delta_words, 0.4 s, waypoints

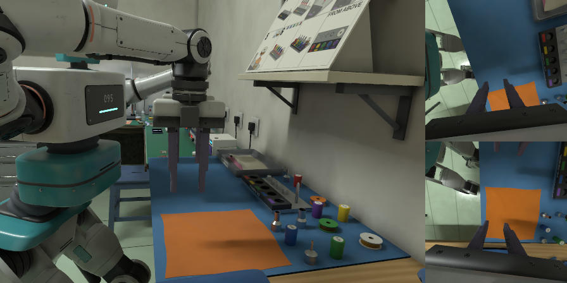R -41 204 518, 0 100 0, 99 0 10, 43. L -59 204 712, 0 100 0, 99 0 10, 43. Base. Camera 326, 1 21 98, 100 -4 0

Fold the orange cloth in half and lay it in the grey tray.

R right 82 down 61 near 72 ccw 6 L right 59 down 60 near 76 ccw 6 B500500500
